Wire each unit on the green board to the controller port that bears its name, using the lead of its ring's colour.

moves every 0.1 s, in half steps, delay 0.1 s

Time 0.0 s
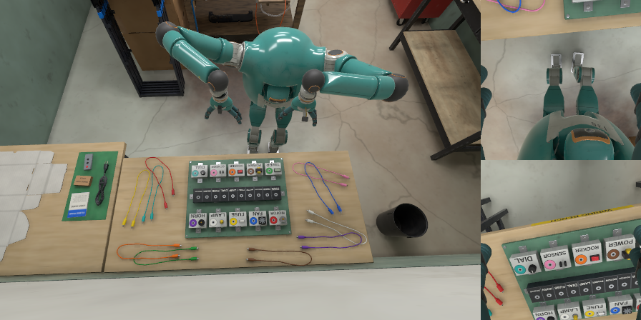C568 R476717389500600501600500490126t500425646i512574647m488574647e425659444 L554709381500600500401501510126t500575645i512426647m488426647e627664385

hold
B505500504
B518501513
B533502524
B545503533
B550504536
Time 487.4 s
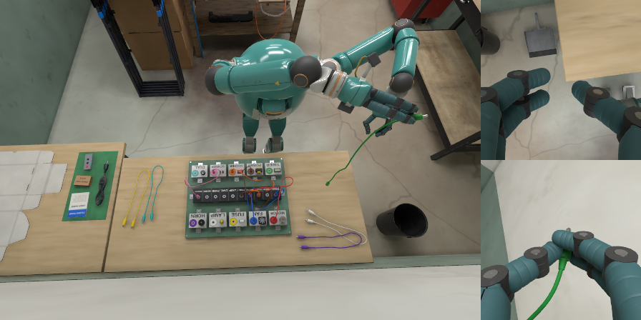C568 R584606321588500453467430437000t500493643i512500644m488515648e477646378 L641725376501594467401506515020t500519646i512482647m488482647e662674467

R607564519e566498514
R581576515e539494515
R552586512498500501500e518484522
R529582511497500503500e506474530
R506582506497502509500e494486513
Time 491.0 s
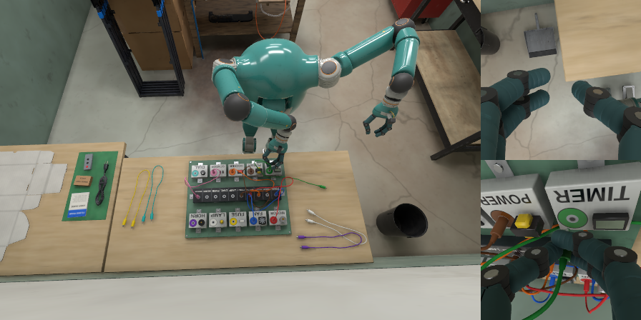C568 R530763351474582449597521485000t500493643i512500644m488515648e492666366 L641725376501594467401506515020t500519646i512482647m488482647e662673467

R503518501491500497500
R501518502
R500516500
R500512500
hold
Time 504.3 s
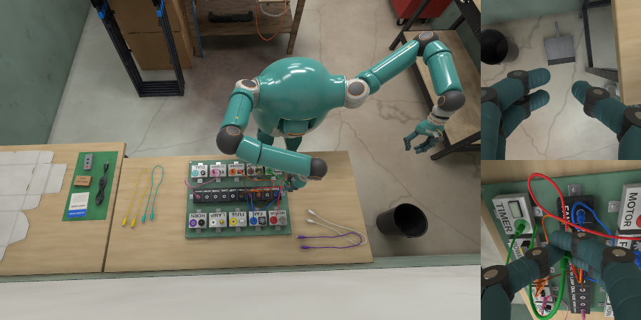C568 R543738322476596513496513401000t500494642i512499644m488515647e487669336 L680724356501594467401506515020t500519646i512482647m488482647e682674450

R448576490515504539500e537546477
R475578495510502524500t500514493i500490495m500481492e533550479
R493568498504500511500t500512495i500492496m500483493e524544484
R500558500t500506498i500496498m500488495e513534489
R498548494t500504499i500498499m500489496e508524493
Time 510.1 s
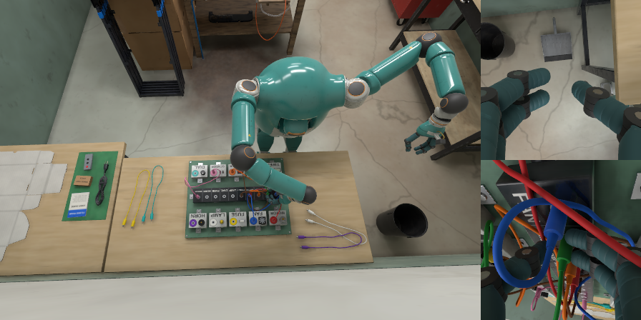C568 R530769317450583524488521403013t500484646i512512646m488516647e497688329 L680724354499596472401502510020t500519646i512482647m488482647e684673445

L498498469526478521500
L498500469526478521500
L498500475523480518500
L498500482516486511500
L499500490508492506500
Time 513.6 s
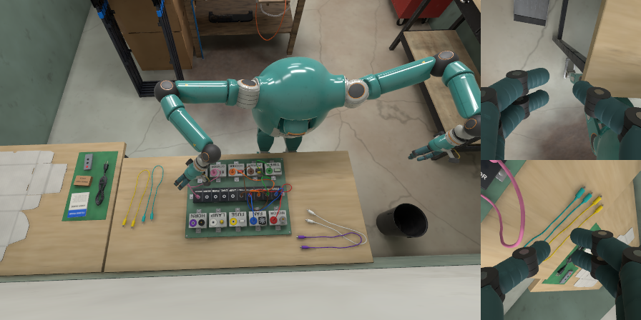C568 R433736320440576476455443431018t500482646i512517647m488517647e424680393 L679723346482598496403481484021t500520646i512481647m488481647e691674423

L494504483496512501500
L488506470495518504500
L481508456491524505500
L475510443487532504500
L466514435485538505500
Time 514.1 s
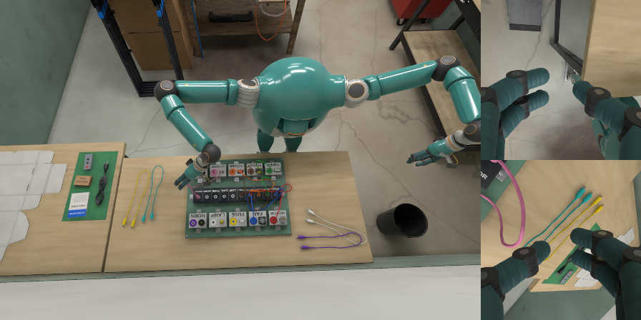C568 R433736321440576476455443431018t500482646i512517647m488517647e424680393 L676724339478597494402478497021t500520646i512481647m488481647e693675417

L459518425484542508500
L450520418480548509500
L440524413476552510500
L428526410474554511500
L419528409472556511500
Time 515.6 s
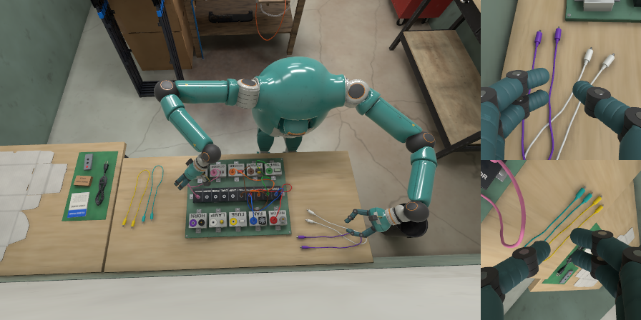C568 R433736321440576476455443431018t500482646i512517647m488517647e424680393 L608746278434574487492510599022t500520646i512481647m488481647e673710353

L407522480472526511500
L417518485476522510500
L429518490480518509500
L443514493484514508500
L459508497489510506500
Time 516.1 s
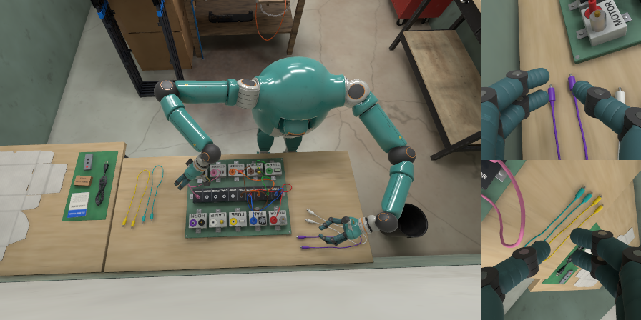C568 R433736321440576476455443431018t500482646i512517647m488517647e424680393 L580753271422561489516538591022t500520646i512481647m488481647e659720344

L472506499493508504500
L487504498
L497502499498500501500
hold
hold
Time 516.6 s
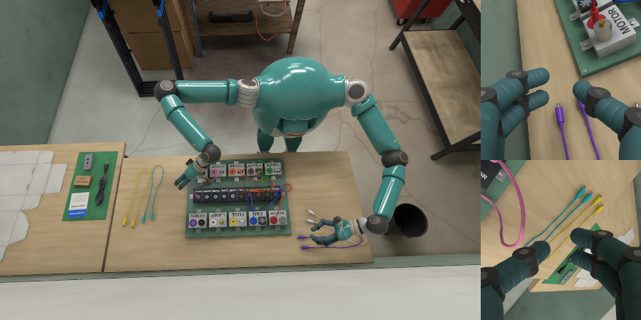C568 R433736320440576476455443431018t500482646i512517647m488517647e424680393 L573754270419558489520544588022t500520646i512481647m488481647e655723342

hold
L500478500
L498462501
L494480500
L489518499e495502497
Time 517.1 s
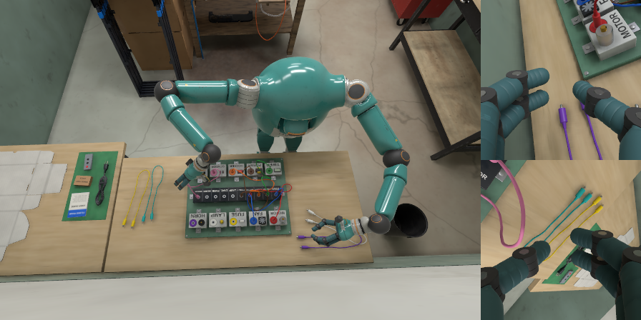C568 R433736320440576476455443431018t500482646i512517647m488517647e424680393 L574750270419558489520544588022t500520646i512481647m488481647e655721342

L489558499e489522499
L493582498e486538502
L496580499
L496564499
L491548499
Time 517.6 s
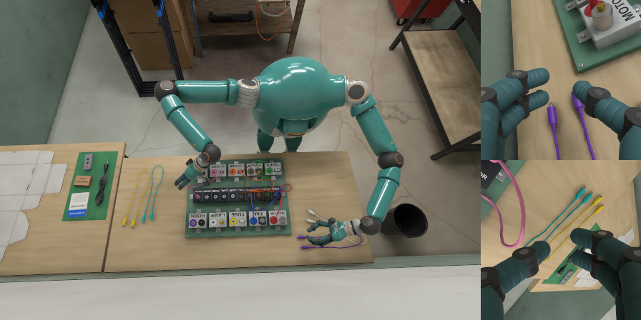C568 R433736320440576476455443431018t500482646i512517647m488517647e424680393 L571765270419558489520544588022t500520646i512481647m488481647e653727342

L489540499
L491524499
hold
hold
hold
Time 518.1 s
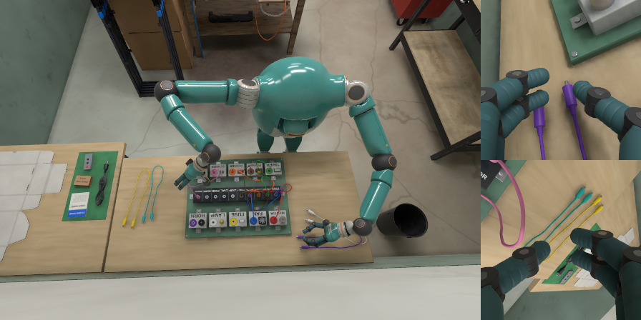C568 R433736320440576476455443431018t500482646i512517647m488517647e424680393 L569773270419558489520544588022t500520646i512481647m488481647e649732342

L500520500
L499538498500502500500
L499542496
L499534496
L500528500
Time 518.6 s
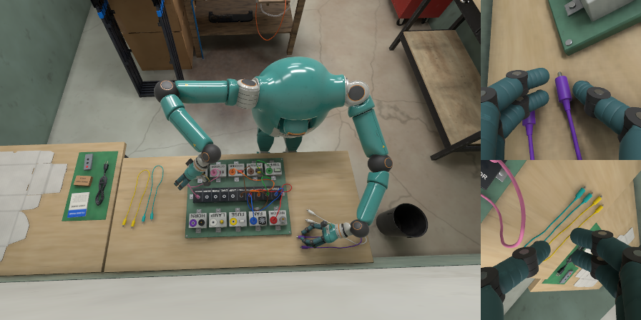C568 R433736320440576476455443431018t500482646i512517647m488517647e424680393 L569781269419558490521544587021t500520646i512481647m488481647e647735342

L503526501
L504526499t500497501i500505500m500505500
hold
L503520495t500500502i500505500m500506500
Lt500506503i500505500m500501500
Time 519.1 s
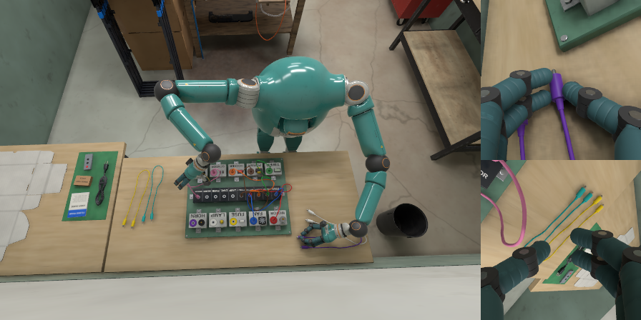C568 R433736321440576476455443431018t500482646i512517647m488517647e424680393 L569783270419557491521544587008t500509643i512485647m488484647e645737343

Li500505500
Li500505500
Li500506500
Li500506500
Lt500502501i500503498m500505498
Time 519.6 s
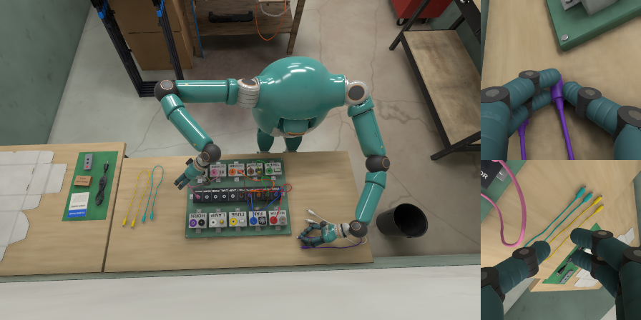C568 R433736321440576476455443431018t500482646i512517647m488517647e424680393 L569783270419557490521544587005t500510643i512492647m488484647e645737343

Lt500493498i500508496m500511496
Lt500486494i500512493m500517493
Lt500485492i500513493m500519492
L504500499t500486493i500511494m500521491
L504480499
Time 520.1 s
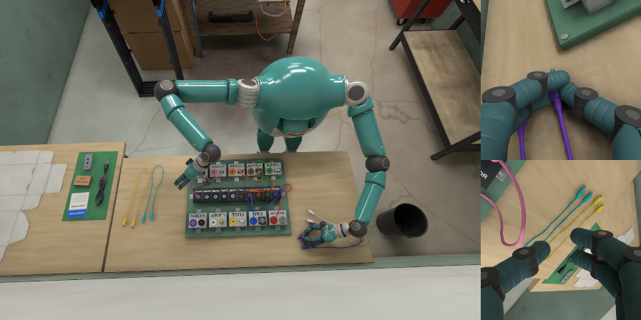C568 R433736321440576476455443431018t500482646i512517647m488517647e424680393 L569783270419558490521544587000t500506642i512500643m488485647e645737343

L502458499e515472495
L498444501t500491496i500505498m500516494e515466493
L500458500t500497499i500501500m500511496e511476494
L500482500i500499500
L500498500t500497499m500511496
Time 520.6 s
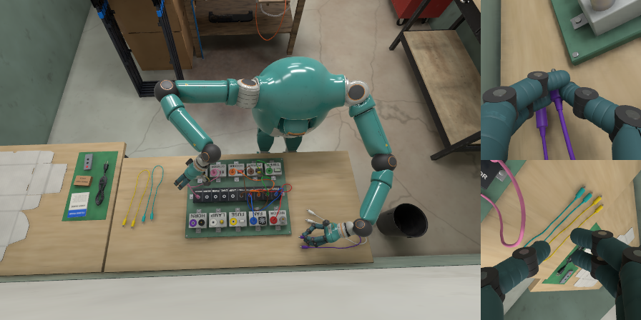C568 R433736321440576476455443431018t500482646i512517647m488517647e424680393 L569773269419558490521544587000t500507643i512500644m488485647e649731342

Lt500495498i500501499
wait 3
L500502500
hold
hold
R485500507 L500480500
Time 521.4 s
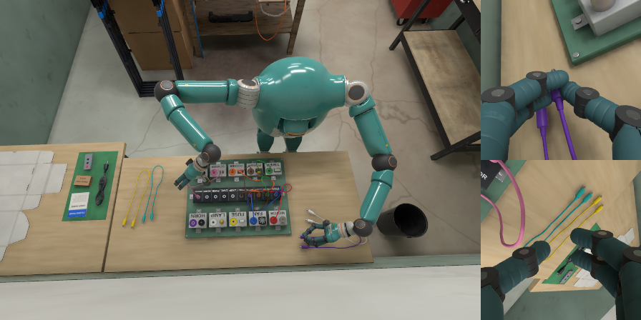C568 R433736321440576476455443431018t500482646i512517647m488517647e424680393 L569773269419558490521544587000t500508643i512499644m488485647e649731342

R471500514 L500456500
R456498519 L502426499501498502500
R449500523 L504408499504494505500
R451500523 L506386498506486511500
R456500519e494526540 L507370496508478518500e539450508
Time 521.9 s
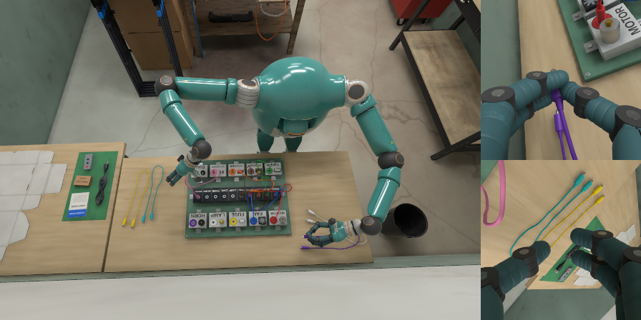C568 R422736325440577476455443431018t500482646i512517647m488517647e421684402 L570755269418556488516543589000t500508643i512499644m488485647e652725341

R463500516 L511364494509476522500e537448509
R469502514 L510362492509476522500e530450509
R482502508 L511364490509478522500e521454508
L513362489510478524500e517454507
R500500500 L513364487510480524500e513452506
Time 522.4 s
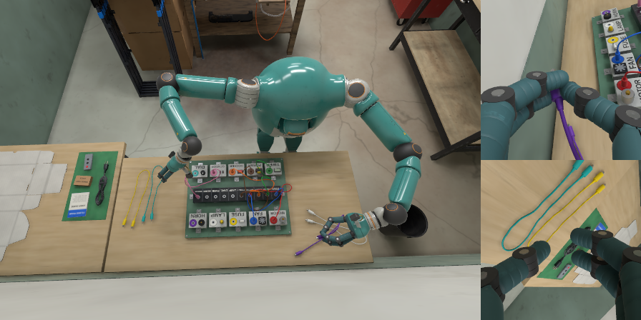C568 R415736328440577476455443431018t500482646i512517647m488517647e420689410 L572721267413542474490537592000t500508643i512499644m488485647e661711344

L511366488510480524500e508452504
L511362490509480527500e506450504
L510362492509482527500e501448504
L510364492509482527500e497448503
L506366492509482527500e493448504
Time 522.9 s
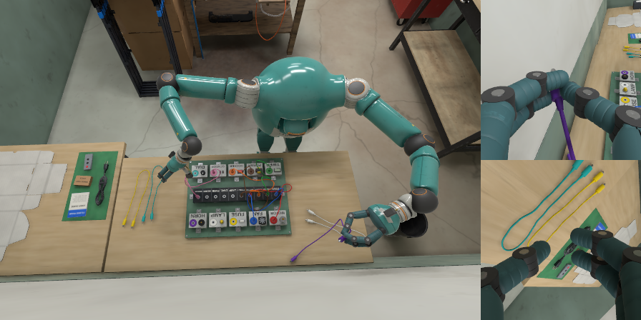C568 R415736328440576476455443431018t500482646i512517647m488517647e420689411 L575678263411522459463522590000t500508643i512499644m488485647e663697345

L505368496509484527500e488446502
L503374497509486527500e487448504
L502384499508488525500
L500392500508490523500
L500396500503492516500
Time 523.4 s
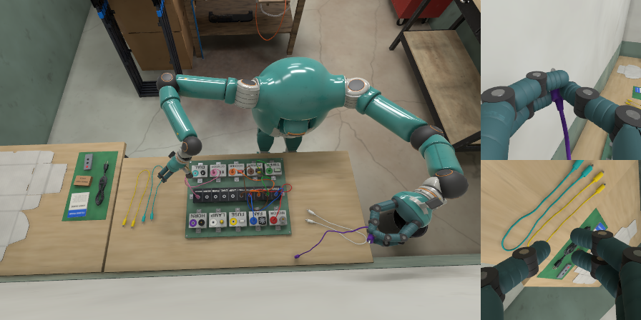C568 R415736328440576476455443431018t500482646i512517647m488517647e420689410 L577643262415504448448504585000t500508643i512499644m488485647e659682345

L498404501
L499422503
L499446503
L502472499
hold
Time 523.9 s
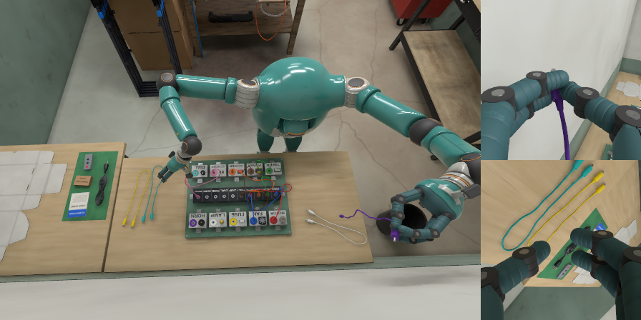C568 R415736328440576476455443431018t500482646i512517647m488517647e420689410 L576622262416500446446500584000t500508643i512499644m488485647e649670345

hold
hold
hold
hold
hold
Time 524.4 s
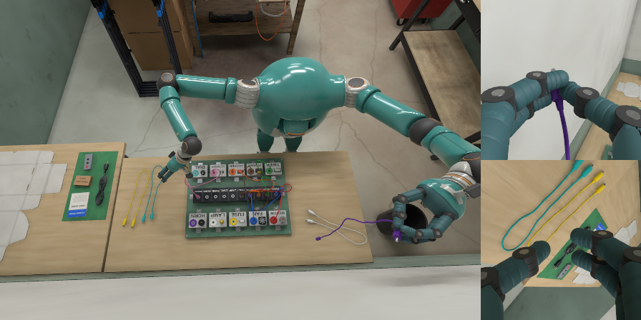C568 R415736328440576476455443431018t500482646i512517647m488517647e420689410 L577622262416500446446500584000t500508643i512499644m488485647e649670345

hold
hold
hold
hold
hold
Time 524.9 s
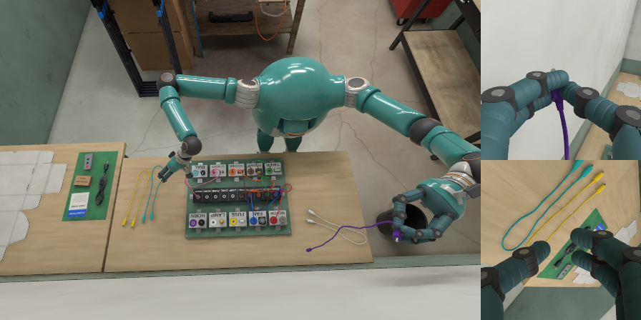C568 R415736328440576476455443431018t500482646i512517647m488517647e420689410 L577622262416500446446500584000t500508643i512499644m488485647e649670345

Lm500510497
hold
hold
hold
hold
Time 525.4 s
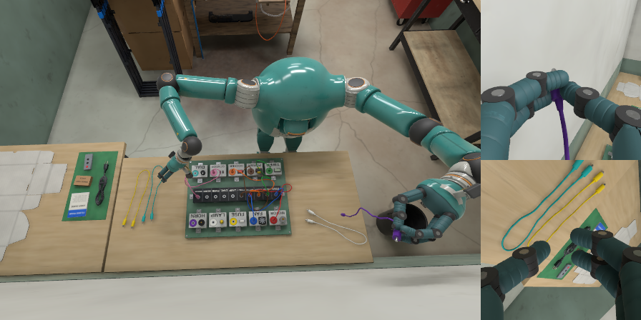C568 R415736328440576476455443431018t500482646i512517647m488517647e420689410 L577622262416500446446500584000t500508643i512499644m488485647e649670345

hold
hold
hold
hold
hold
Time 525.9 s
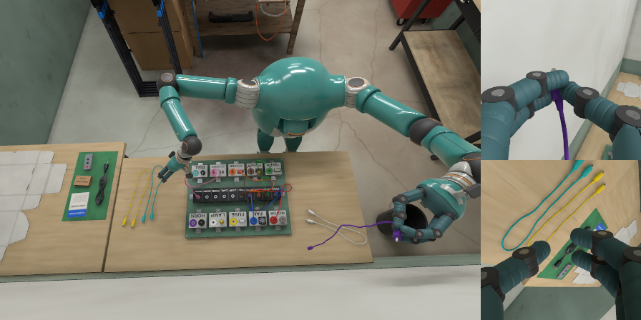C568 R415736328440576476455443431018t500482646i512517647m488517647e420689410 L577622262416500446446500584000t500508643i512499644m488485647e649670345

hold
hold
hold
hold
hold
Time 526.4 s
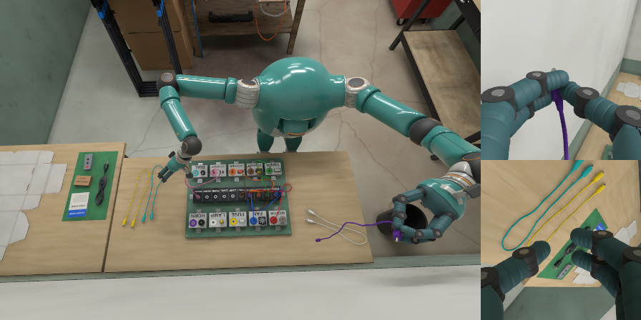C568 R415736328440576476455443431018t500482646i512517647m488517647e420689410 L577622262416500446446500584000t500508643i512499644m488485647e649670345

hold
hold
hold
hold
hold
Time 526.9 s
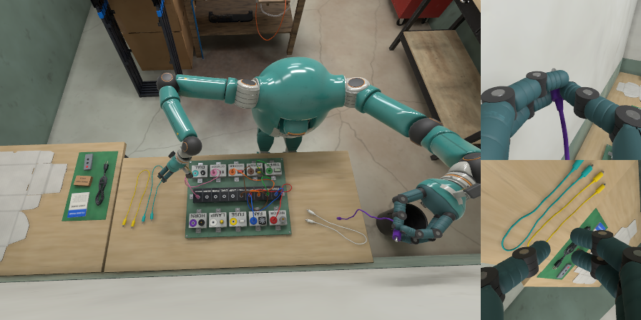C568 R415736328440576476455443431018t500482646i512517647m488517647e420689410 L577622262416500446446500584000t500508643i512499644m488485647e649670345

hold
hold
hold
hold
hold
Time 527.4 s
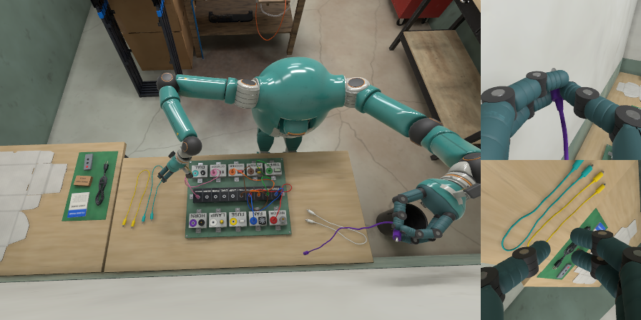C568 R415736328440576476455443431018t500482646i512517647m488517647e420689410 L577622262416500446446500584000t500508643i512499644m488485647e649670345

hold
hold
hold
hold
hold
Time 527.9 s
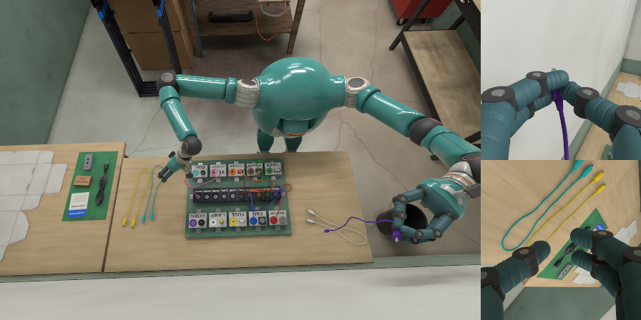C568 R415736328440576476455443431018t500482646i512517647m488517647e420689410 L577622262416500446446500584000t500508643i512499644m488485647e649670345

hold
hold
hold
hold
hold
